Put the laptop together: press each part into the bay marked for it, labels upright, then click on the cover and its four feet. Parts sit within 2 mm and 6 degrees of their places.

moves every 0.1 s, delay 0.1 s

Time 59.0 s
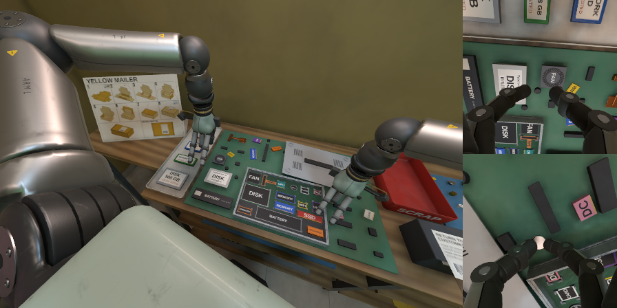C548 R596633318502600501436502423004t500489645i523602630m500511648r477602629e625532257 L481606359500600500531501595021t500520645i523398630m500482646r477398630e413520335 E530548

Rt500501500m500497499
R501500498t500504498i500499501m500491497r500499501
Rt500506497i500496504m500488495r500495504
Ri500493506m500489496r500494505
R500501499i500493506r500494505
Ri500493505r500494505
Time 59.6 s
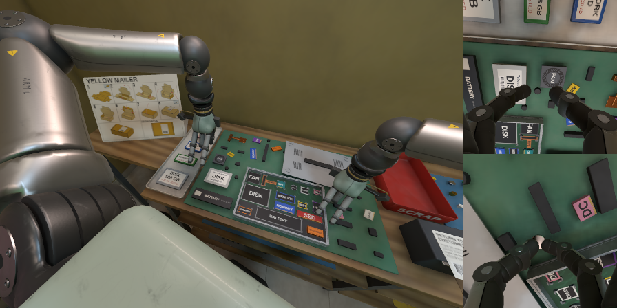C548 R596633318502600501436502423002t500490645i523598634m500509647r477598633e625532256 L481606359500600500531501595021t500520645i523398630m500482646r477398630e413520335 E530548

Ri500494504r500494505
R500500498r500494505
Ri500494504r500496502
Ri500494504
hold
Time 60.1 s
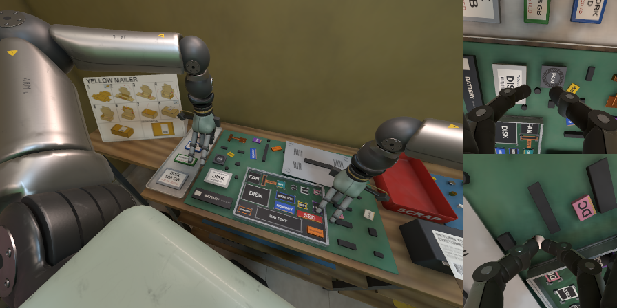C548 R596633318502600501436502423002t500490645i523589640m500509647r477589640e625532256 L481606359500600500531501595021t500520645i523398630m500482646r477398630e413520335 E530548

hold
hold
hold
R501499499
R501496499
